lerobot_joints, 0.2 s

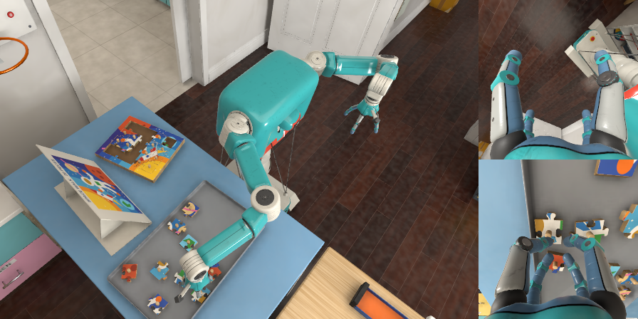R joints 90 43 116 80 -96 -82 114, 285 -716 65, -1 1 -100, -78 62 2, 27, tips 0 -20 123, 20 0 123, 0 20 123, -19 0 123. L joints 81 59 -43 122 -75 110 -7, 369 205 211, 0 0 -100, 0 -100 0, 126, tips 0 73 123, 73 0 123, 0 -73 123, -73 0 123. Torso joints 328. Base. Camera 557 -904 1277, -34 46 -82, 76 65 5
{"right_j1.pos": 90.3, "right_j2.pos": 43.3, "right_j3.pos": 116.2, "right_j4.pos": 80.2, "right_j5.pos": -95.9, "right_j6.pos": -82.2, "right_j7.pos": 114.1, "right_grip.pos": 21, "right_thumb_x.pos": 0.0, "right_thumb_y.pos": -20.2, "right_thumb_z.pos": 122.7, "right_index_x.pos": 20.1, "right_index_y.pos": 0.0, "right_index_z.pos": 123.3, "right_middle_x.pos": 0.0, "right_middle_y.pos": 19.8, "right_middle_z.pos": 123.0, "right_ring_x.pos": -19.4, "right_ring_y.pos": 0.0, "right_ring_z.pos": 122.7, "left_j1.pos": 80.7, "left_j2.pos": 58.8, "left_j3.pos": -43.0, "left_j4.pos": 122.0, "left_j5.pos": -74.9, "left_j6.pos": 110.3, "left_j7.pos": -7.1, "left_grip.pos": 100, "left_thumb_x.pos": 0.0, "left_thumb_y.pos": 72.7, "left_thumb_z.pos": 123.1, "left_index_x.pos": 72.8, "left_index_y.pos": 0.0, "left_index_z.pos": 123.1, "left_middle_x.pos": 0.0, "left_middle_y.pos": -72.8, "left_middle_z.pos": 123.1, "left_ring_x.pos": -72.8, "left_ring_y.pos": 0.0, "left_ring_z.pos": 123.1, "t1.pos": 328.0, "forward.pos": 0.0, "left.pos": 0.0, "turn_left.pos": 0.0}

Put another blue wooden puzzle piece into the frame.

{"right_j1.pos": 89.1, "right_j2.pos": 44.4, "right_j3.pos": 116.5, "right_j4.pos": 75.5, "right_j5.pos": -95.5, "right_j6.pos": -82.5, "right_j7.pos": 117.3, "right_grip.pos": 21, "right_thumb_x.pos": 0.0, "right_thumb_y.pos": -20.1, "right_thumb_z.pos": 122.6, "right_index_x.pos": 19.3, "right_index_y.pos": 0.0, "right_index_z.pos": 122.5, "right_middle_x.pos": 0.0, "right_middle_y.pos": 19.4, "right_middle_z.pos": 123.4, "right_ring_x.pos": -20.0, "right_ring_y.pos": 0.0, "right_ring_z.pos": 122.6, "left_j1.pos": 80.8, "left_j2.pos": 58.8, "left_j3.pos": -43.0, "left_j4.pos": 121.9, "left_j5.pos": -74.9, "left_j6.pos": 110.3, "left_j7.pos": -7.1, "left_grip.pos": 100, "left_thumb_x.pos": 0.0, "left_thumb_y.pos": 72.7, "left_thumb_z.pos": 123.1, "left_index_x.pos": 72.8, "left_index_y.pos": 0.0, "left_index_z.pos": 123.1, "left_middle_x.pos": 0.0, "left_middle_y.pos": -72.8, "left_middle_z.pos": 123.1, "left_ring_x.pos": -72.8, "left_ring_y.pos": 0.0, "left_ring_z.pos": 123.1, "t1.pos": 328.0, "forward.pos": -0.2, "left.pos": 0.0, "turn_left.pos": 0.0}
